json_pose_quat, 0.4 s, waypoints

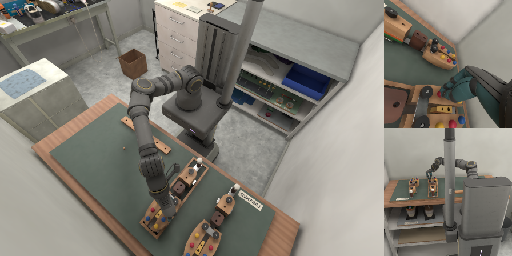R 550 288 73, 0 0 -100, 50 87 0, 0, tips 11 35 104, 18 40 105, 3 40 104. Base. Camera 629 386 773, -49 -30 -82, -59 80 7
{"arm": {"position": [0.550, 0.288, 0.073], "rotation": [0.001, 0.257, 0.966, 0.001], "gripper": 0.000, "thumb": [0.011, 0.035, 0.104], "index": [0.018, 0.040, 0.105], "middle": [0.003, 0.040, 0.104]}, "base": [0.000, 0.000, 0.000]}

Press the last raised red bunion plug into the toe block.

{"arm": {"position": [0.549, 0.287, 0.069], "rotation": [-0.002, 0.257, 0.966, -0.001], "thumb": [0.013, 0.043, 0.102], "index": [0.017, 0.035, 0.103], "middle": [0.003, 0.037, 0.105]}}
